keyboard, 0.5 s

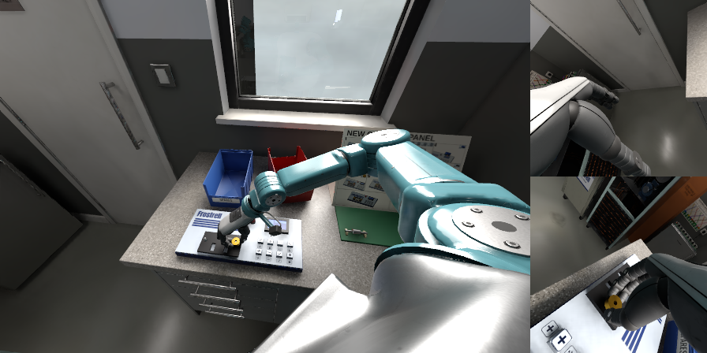R -89 508 280, 1 100 0, -99 1 -13, 16, tips 14 31 124, 25 62 125, 7 63 124. L -485 213 29, 0 100 0, 60 0 -80, 96, tips 15 12 123, 21 -106 124, 4 -106 125. Base. Head -37 41. Camera 564, 0 66 75, 100 0 0

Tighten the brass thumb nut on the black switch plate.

R> e54 x15 thumb 1 0 0
